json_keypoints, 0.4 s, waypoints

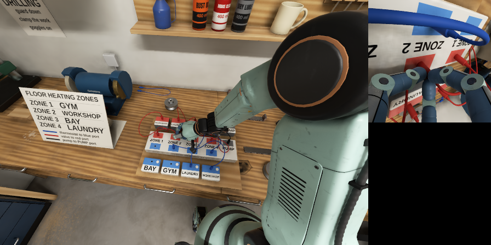R 367 297 95, 15 66 -73, 21 70 68, 3, tips 0 -14 147, 8 2 143, -7 3 142. Base. Camera 40 219 675, 57 7 -82, 13 -99 0
{"arm": {"points": [349.5, 217.5, 182.8, 364.7, 289.1, 87.0, 369.5, 305.4, 102.8], "thumb": [0.0, -13.5, 147.0], "index": [7.9, 2.0, 143.1], "middle": [-6.6, 2.8, 142.4]}, "base": [0.0, 0.0, 0.000]}

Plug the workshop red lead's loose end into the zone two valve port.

{"arm": {"points": [350.0, 217.6, 187.2, 364.8, 288.2, 90.5, 370.0, 305.4, 106.9], "thumb": [0.0, -13.9, 147.0], "index": [-7.3, -3.5, 133.7], "middle": [8.0, -4.2, 132.1]}, "base": [0.0, -0.1, 0.000]}
